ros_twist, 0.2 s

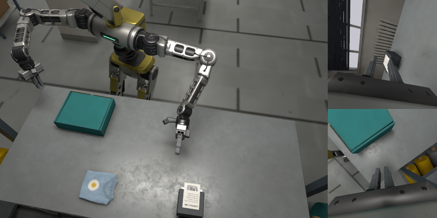R 454 -278 193, 15 17 -97, 99 -8 14, 11. L 435 573 168, 93 29 -22, -21 -7 -97, 32. Base. Camera 836 713 1207, -47 -25 -84, -47 88 0

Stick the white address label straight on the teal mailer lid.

right_twist: {linear: {x: 0.000, y: 0.000, z: 0.000}, angular: {x: 0.00, y: 0.00, z: 0.00}}
right_gripper: {position: 0.011}
left_twist: {linear: {x: 0.004, y: 0.160, z: -0.019}, angular: {x: 0.02, y: -0.02, z: -0.01}}
left_gripper: {position: 0.032}
cmd_vel: {linear: {x: 0.000, y: 0.000}, angular: {z: 0.00}}
